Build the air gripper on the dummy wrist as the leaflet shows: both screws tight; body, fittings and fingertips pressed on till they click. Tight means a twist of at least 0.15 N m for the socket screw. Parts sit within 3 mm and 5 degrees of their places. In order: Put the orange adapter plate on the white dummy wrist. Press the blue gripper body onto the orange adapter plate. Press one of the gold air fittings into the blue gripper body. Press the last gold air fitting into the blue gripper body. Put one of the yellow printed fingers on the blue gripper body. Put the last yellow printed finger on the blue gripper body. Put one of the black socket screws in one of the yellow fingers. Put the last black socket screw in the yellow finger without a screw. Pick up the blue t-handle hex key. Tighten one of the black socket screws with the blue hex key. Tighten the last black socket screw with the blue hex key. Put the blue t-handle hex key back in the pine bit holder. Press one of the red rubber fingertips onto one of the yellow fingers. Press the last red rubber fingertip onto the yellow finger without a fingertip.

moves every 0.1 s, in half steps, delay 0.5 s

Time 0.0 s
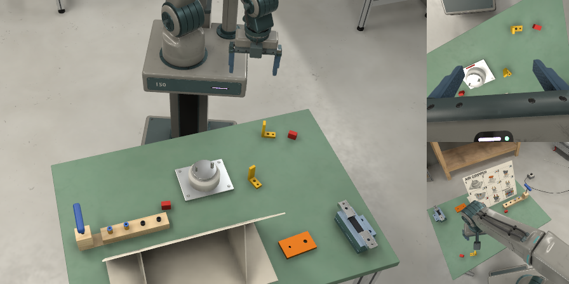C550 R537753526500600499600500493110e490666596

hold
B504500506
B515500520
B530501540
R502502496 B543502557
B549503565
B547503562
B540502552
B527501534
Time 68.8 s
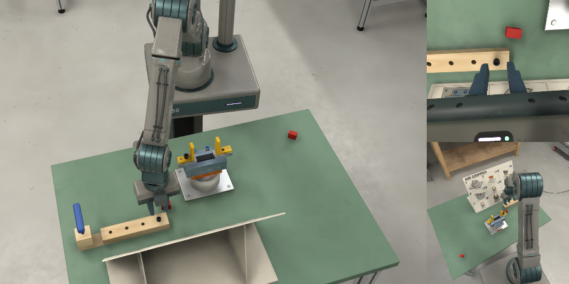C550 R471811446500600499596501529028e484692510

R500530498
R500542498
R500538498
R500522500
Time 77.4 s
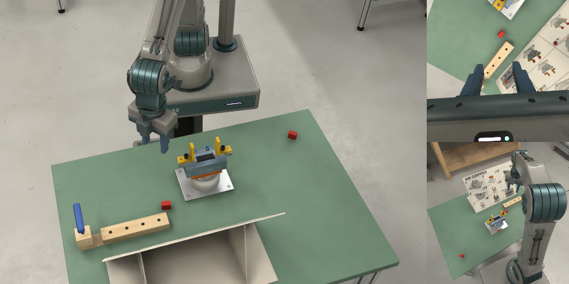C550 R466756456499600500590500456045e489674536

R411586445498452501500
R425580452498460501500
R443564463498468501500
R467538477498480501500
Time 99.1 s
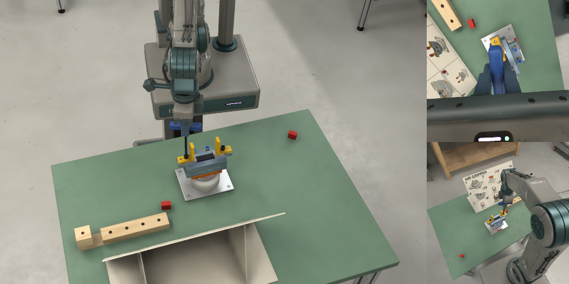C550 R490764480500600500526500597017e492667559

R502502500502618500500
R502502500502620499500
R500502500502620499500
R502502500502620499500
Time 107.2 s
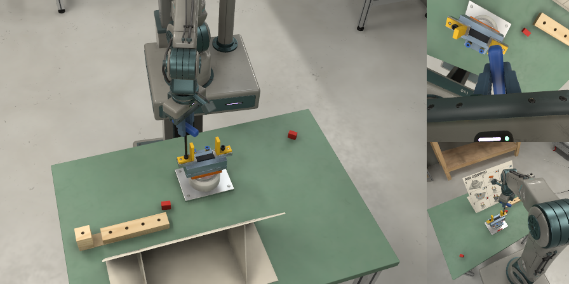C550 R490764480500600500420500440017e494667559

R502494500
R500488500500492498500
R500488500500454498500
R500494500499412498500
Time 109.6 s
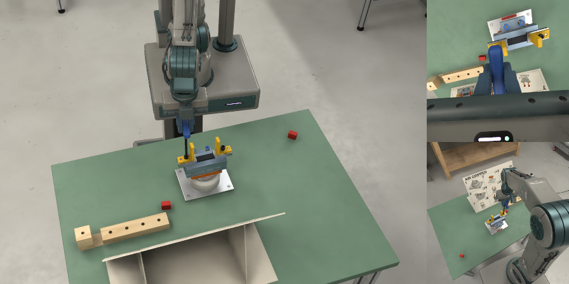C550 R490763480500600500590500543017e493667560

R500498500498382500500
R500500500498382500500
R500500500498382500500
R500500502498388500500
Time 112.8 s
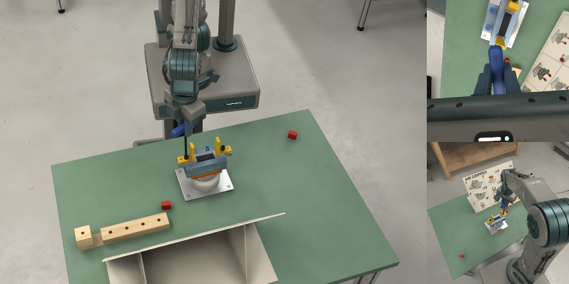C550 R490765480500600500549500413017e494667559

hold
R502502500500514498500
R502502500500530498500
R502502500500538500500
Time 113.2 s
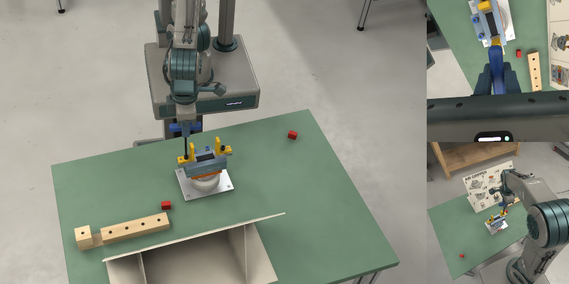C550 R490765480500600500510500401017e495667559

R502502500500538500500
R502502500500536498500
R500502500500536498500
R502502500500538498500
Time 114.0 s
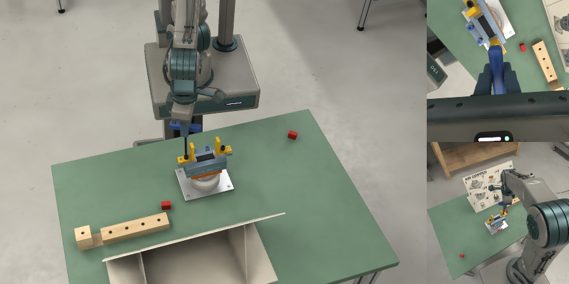C550 R490765480500600500475500403017e495667559

R502502500502536499500
R500500500500500500500
hold
hold
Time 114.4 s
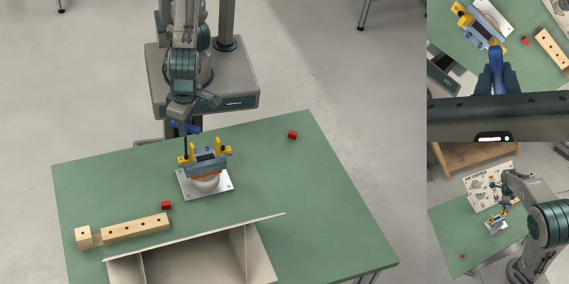C550 R490765480500600499453499412017e495667559

hold
hold
R500500500500502500500
R500500500500510500500
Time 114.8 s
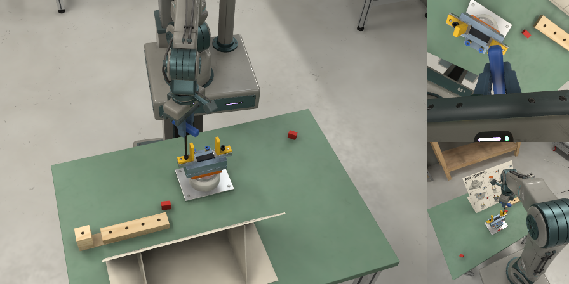C550 R490765480500600500444499417017e495667559

R500500500500518500500
R500500500500522500500
R500500500500522500500
R500500500500516500500
hold
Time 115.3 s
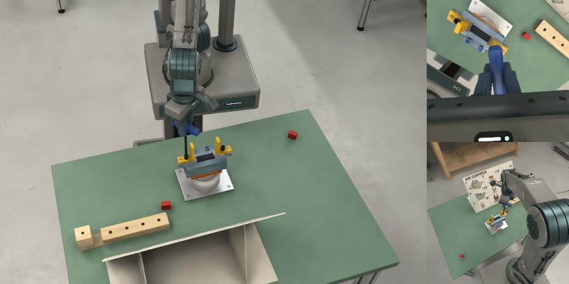C550 R490765480500600500444500417017e495667559

R500500500500504500500
hold
hold
R500500500500492500500
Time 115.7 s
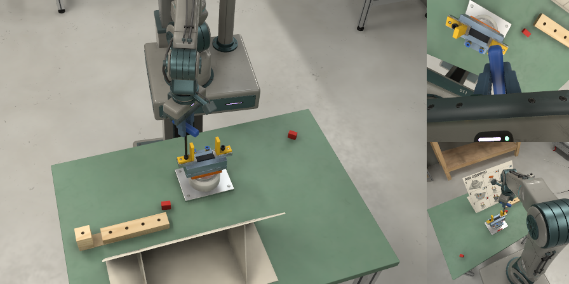C550 R490765480500600500432499426017e495667559

R500500500500484500500
R500500500500486500500
hold
R500500500500498500500
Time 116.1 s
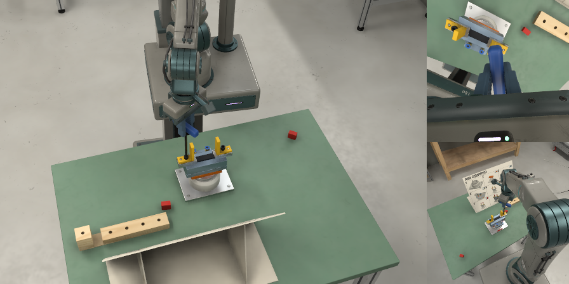C550 R490765480499600500432499427017e495667559

hold
hold
R500478500
R500458500500494500500
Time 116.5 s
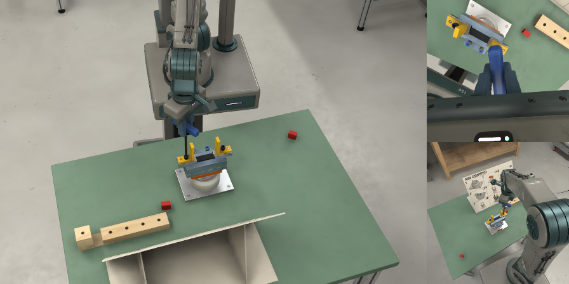C550 R490765480499600500438499422017e495667559

R500450500500468500500
R502456500500438498500
R506458501500410498500
R509456504498394500500
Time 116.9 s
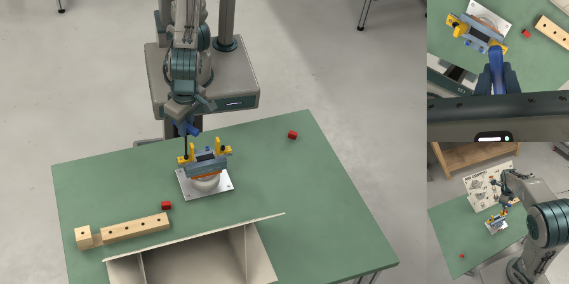C550 R490764480499600500438499422017e494667560

R513458505498386500500
R516464504500386500500
R519470505500386500500
R523474508500386500500
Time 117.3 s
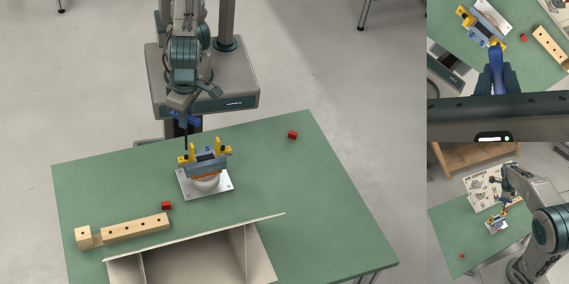C550 R491754480500600500471500404017e492666563

R525478508500384498500
R529484509500384498500
R531488508500384500500
R531490510500386500500
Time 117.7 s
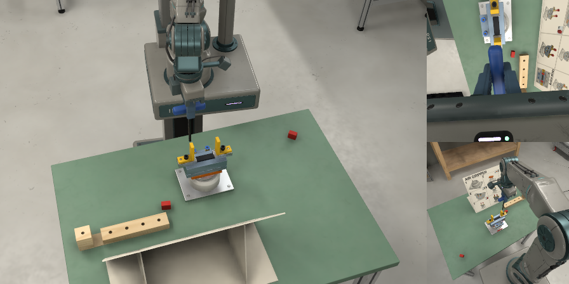C550 R494747481500600499547500412017e491666567

R532494510500386500500
R534498511500386498500
R536500513499386498500
R534502513498386500500
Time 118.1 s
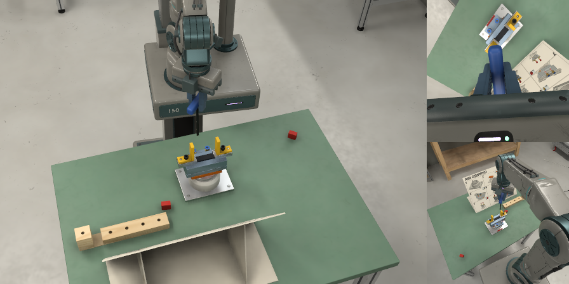C550 R499743483501600500596499472017e490666569

R532506510498384500500
R529508509500384500500
R527512509500386500500
R525516508500386500500
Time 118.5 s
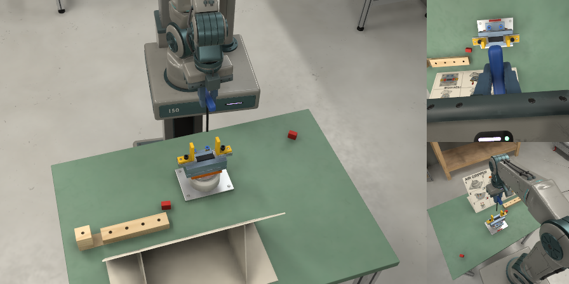C550 R506742485501600500587499549017e491666570

R521522507500384500500
R517526504499384498500
R512532503499386498500
R510536502499386498500
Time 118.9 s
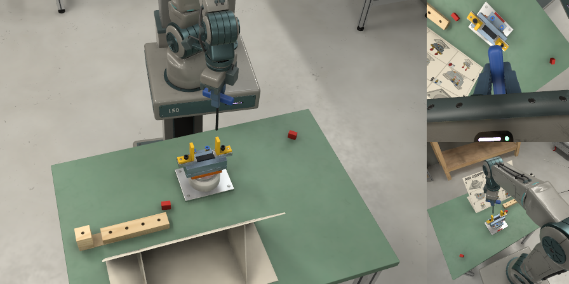C550 R512744487500600500526500597017e491666570

R504542501498388500500
R500546500498392500500
R496542501500412500500
R496532499500436500500
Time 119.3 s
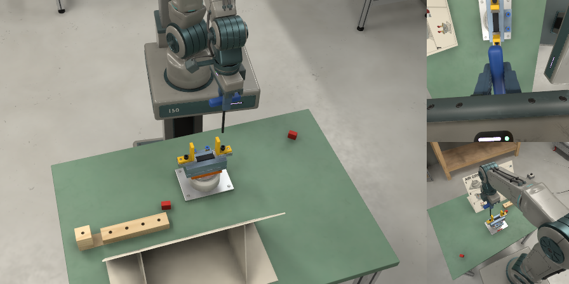C550 R516750488500600500441500581017e492666569

R496516499500466500500
hold
R498500500
hold
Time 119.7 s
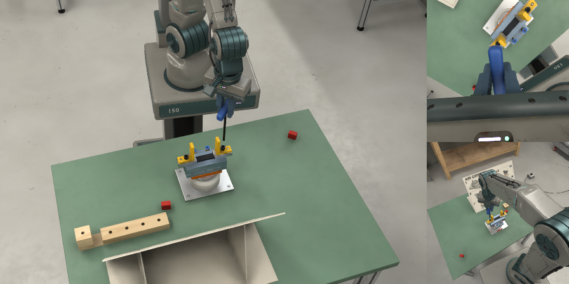C550 R516759488500600500403500526017e494666567

hold
R500502500
R502506499
R502510499500498500500
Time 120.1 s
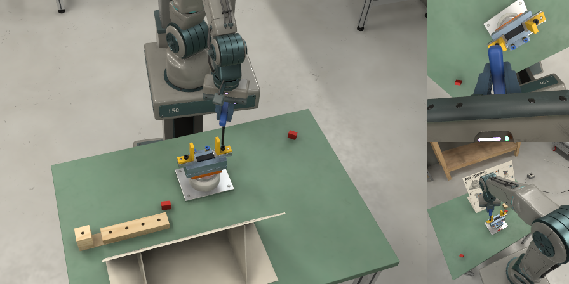C550 R516760488500600500401500516017e494666566

R502512499
R500512500
R500510500
R500508502
R500500500500500500500
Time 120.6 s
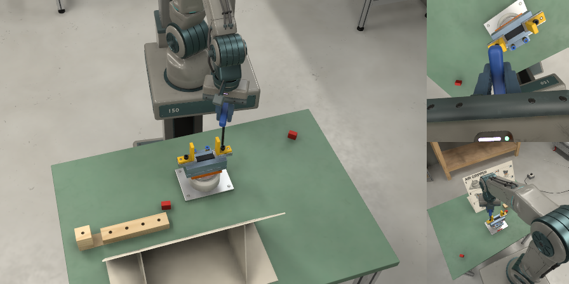C550 R516761488500600500401500516017e495666565

hold
hold
hold
hold
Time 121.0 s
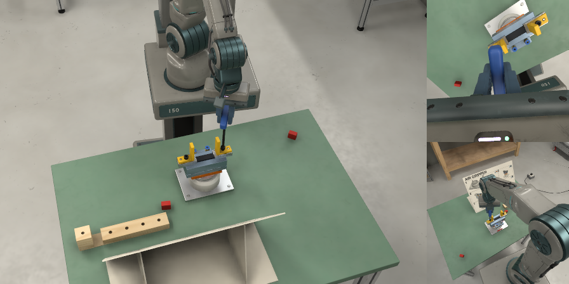C550 R516762487500600500401500515017e495666565

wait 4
R500500500500510500500
R500500500500524500500
R500500500500534500500
R500500500500538500500
R500500500500538500500
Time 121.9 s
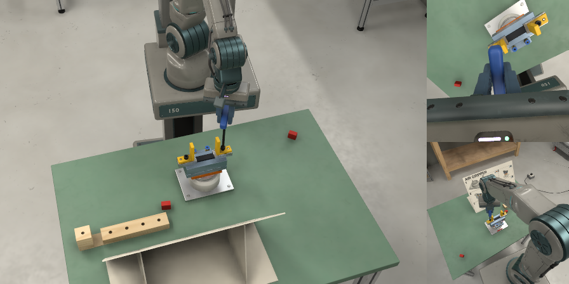C550 R516762487500600500401500515017e495666565

R500502500500536500500
R500502500500536500500
R500502500500538500500
R500500500500538500500
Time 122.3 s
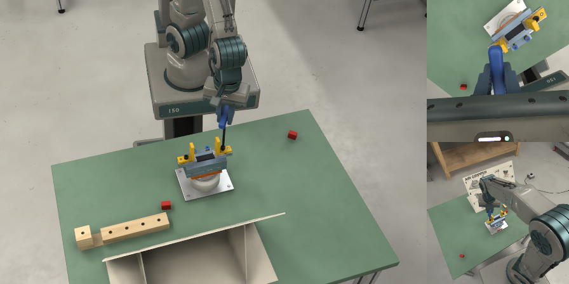C550 R516762487500600500405500532017e495666565

R500500500500538500500
R500500500500536500500
R500500500500536500500
R500500500500536500500
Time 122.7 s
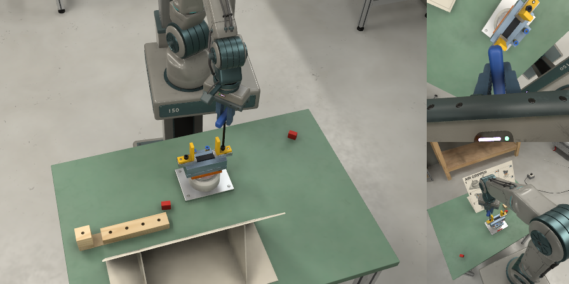C550 R516762487500600499417500555017e495666565

R500500500500538500500
R500500500500538500500
R500502500500538500500
R500502500502536500500
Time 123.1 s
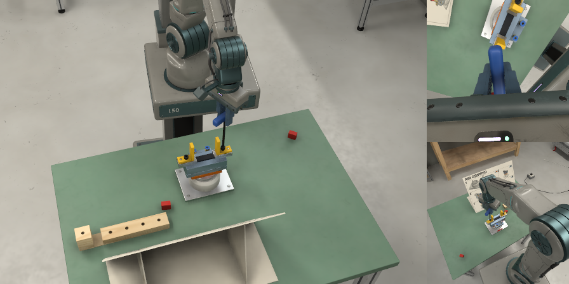C550 R516762487500600499434500575017e495666565

R500500498502536500500
R500500500500536500500
R500500500500538500500
R500500500500528500500
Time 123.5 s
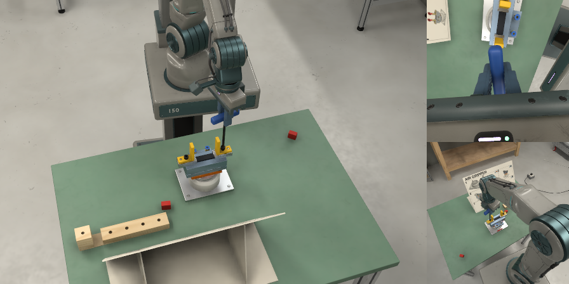C550 R516762487500600499455501589017e495666565

R500500500500514500500
R500500500
hold
hold
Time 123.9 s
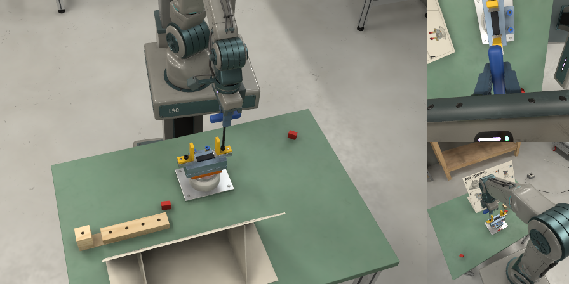C550 R516763487500600499483501598017e495666565

hold
R500504500
R502506500
R502506500
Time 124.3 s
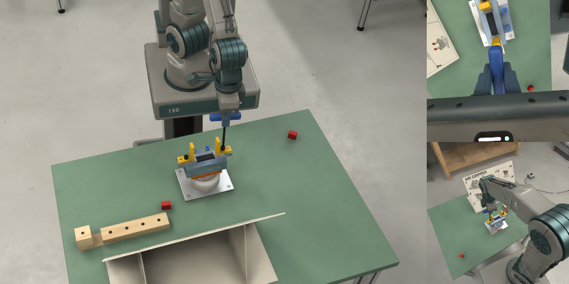C550 R516763487500600499489501599017e495666565

hold
R500502500500500498500
hold
hold
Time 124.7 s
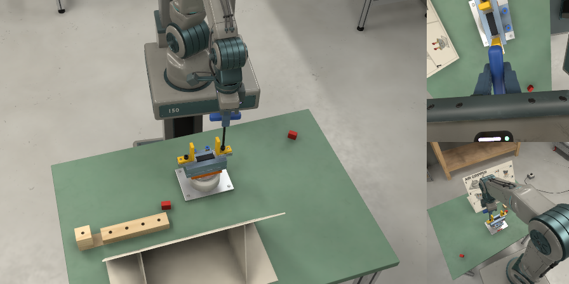C550 R516763487499600499489501599017e495666564

R502502500500528500500
R502502500500568500500
R500502500500600500500
R500502500500612498500
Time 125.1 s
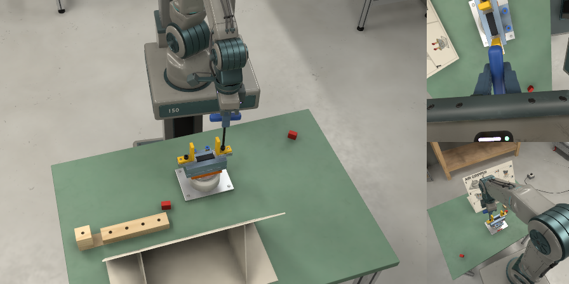C550 R516763487500600500489500599017e495666564

R500502500500614498500
R502502500500614500500
R502502500500614500500
R502502500500614498500
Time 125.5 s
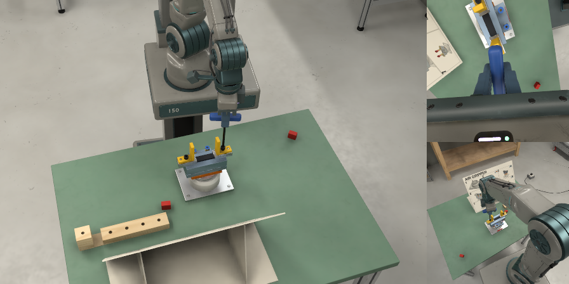C550 R517763487499600499527501596017e495666564

R500502500500614498500
R500502500500612498500
R502502500500612498500
R502502500500612498500
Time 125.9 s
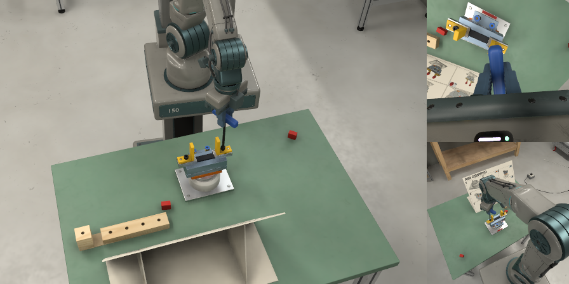C550 R517763487499600499582501558017e495666564

R502502500500614500500
R502502500500614500500
R502502500500612498500
R500502500500612498500
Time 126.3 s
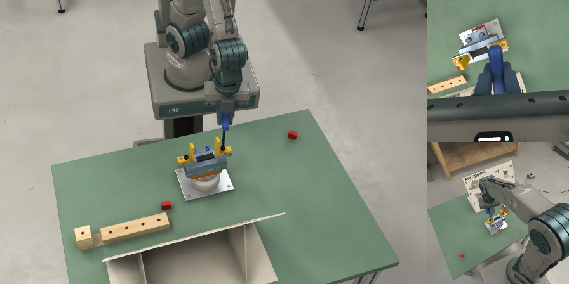C550 R516763487499600500599501484017e495666564

R502502500500612498500
R502502500500612500500
R502502500500612500500
R500502500500614498500
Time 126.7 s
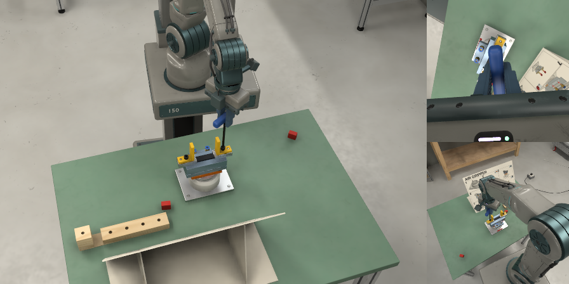C550 R517763487499600500559500419017e495666564

R500502500500614498500
R502502500500612500500
R502502500500584500500
R502502500500544500500
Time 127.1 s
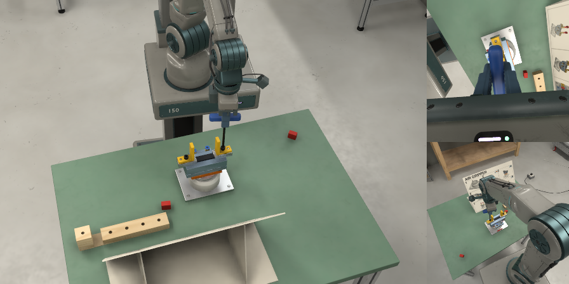C550 R517764487499600500485500401017e496666564

hold
hold
R502500500
R500494500
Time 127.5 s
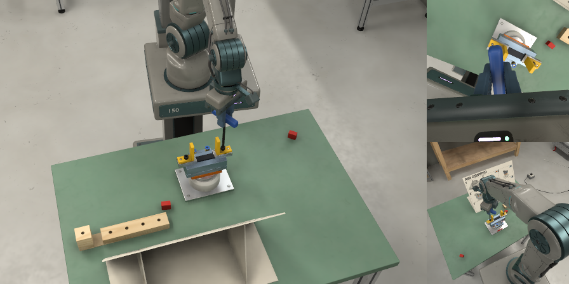C550 R516764487499600500418499443017e496666564

R500488500500492498500
R500488500500454498500
R500494500499412498500
R500500500500386500500
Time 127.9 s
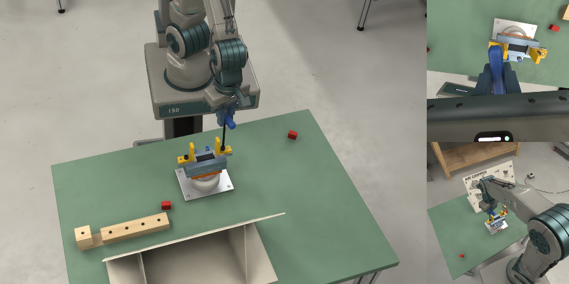C550 R516764487499600500414499448017e496666564

R498500500500382500500
R498500500500382500500
R500500500500382498500
R500500500500382500500
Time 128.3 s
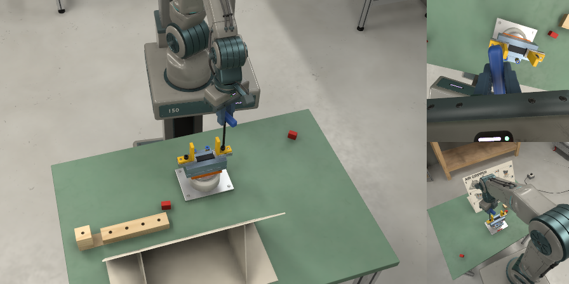C550 R517762487500600499441500419017e495666565

R500500500500382500500
R500498500500382500500
R500498500500382498500
R500500500500382498500
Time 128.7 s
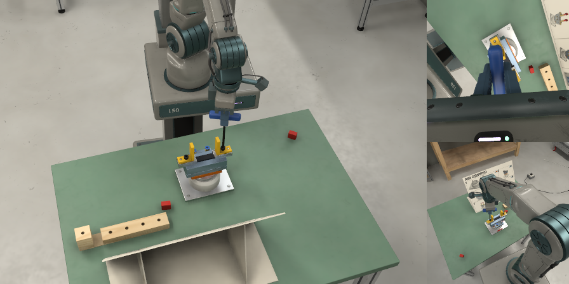C550 R516762487500600500518500402017e495666565

R500500500500380500500
R500500500500380500500
R500498500500382500500
R500500500500382500500
